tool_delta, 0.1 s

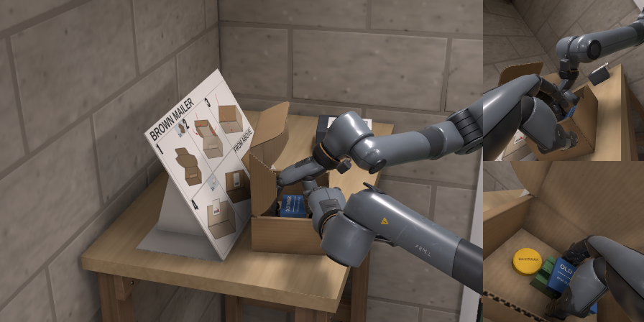R 96 749 1343, -6 100 -4, -98 -5 18, 67, tips 16 4 124, 27 88 125, 6 87 125, -16 87 121. L 153 680 1185, -4 77 64, 15 64 -75, 42, tips 17 -18 123, 26 -76 124, 6 -76 125, -15 -76 121. Base. Camera 773, -1 42 91, 100 2 0

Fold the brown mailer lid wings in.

R500500500500500500504t500499500i500502499m500503500r500503500 L500500500500500500499t500500500i500500500m500500500r500501499 B500500500
